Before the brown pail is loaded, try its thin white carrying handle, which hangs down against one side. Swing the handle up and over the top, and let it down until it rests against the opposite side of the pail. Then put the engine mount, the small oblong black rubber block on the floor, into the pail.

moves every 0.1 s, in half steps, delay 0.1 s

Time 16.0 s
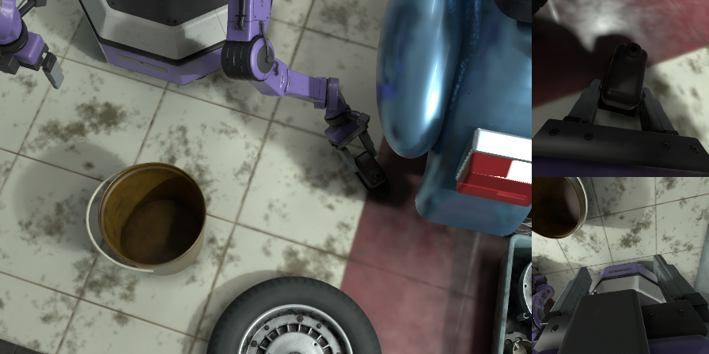C571 R394794401500600500405500531094e349741472 L567918402549565441423500436055e495814421

L383508528
L406508522
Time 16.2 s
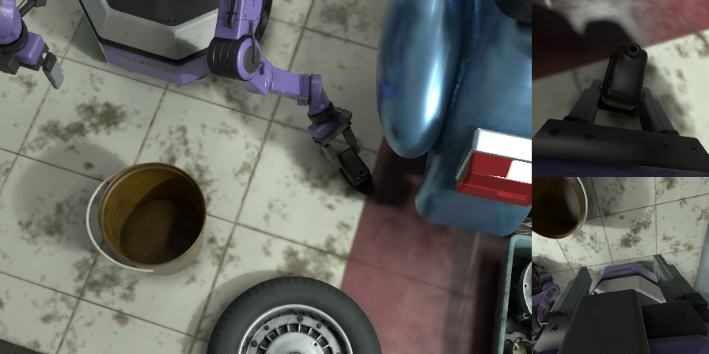C571 R394794401500600500405500531094e349741472 L557918405549564441423500436055e488813421

L432508517
L457504511
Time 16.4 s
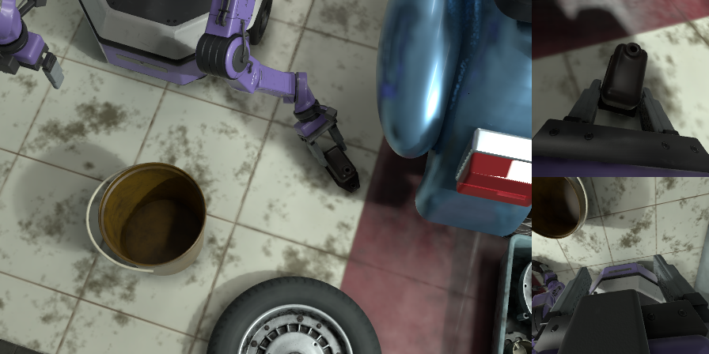C571 R394794401500600500405500531094e349741472 L549919406549564441423500436055e483812422

L475504507500500500525
hold
